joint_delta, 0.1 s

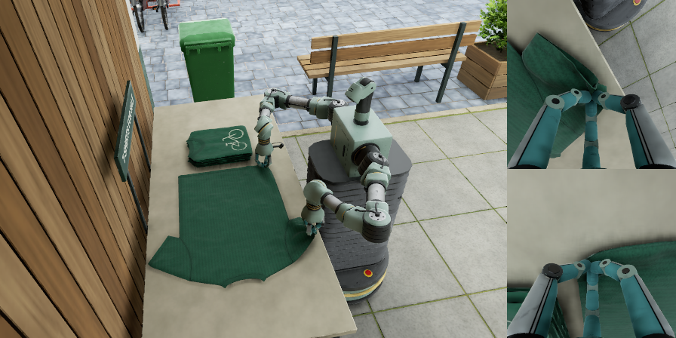R joints 86 44 -89 119 -128 109 162, 429 -185 827, 0 0 -100, 53 85 0, 0, tips 0 -9 144, 4 3 142, -5 5 143. L joints 113 71 -115 139 -118 98 -146, 322 312 852, 1 0 -100, -100 4 -1, 1, tips 0 9 144, 7 -4 144, -7 -5 143. Torso joints 258. Base. Camera 694 1316 2117, -10 -75 -65, -99 17 -4

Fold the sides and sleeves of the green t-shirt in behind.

R512498503491509509489520t500521486i477486480m524484479 L534485520474533537481519t500480487i475515479m525515478 B500500500
